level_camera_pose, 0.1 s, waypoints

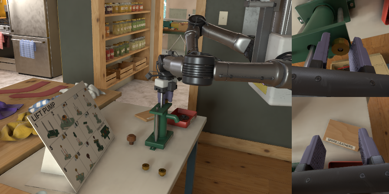R 117 404 1435, -73 62 29, 37 0 93, 57. L 100 442 1211, 0 100 0, 76 0 65, 35. Base. Camera 617, 1 33 94, 100 -3 0
R529601609427562529537500593057 L525610553500600500576500565035 B500500500

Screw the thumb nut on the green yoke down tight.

L525610553500600500494500600035 B499500500
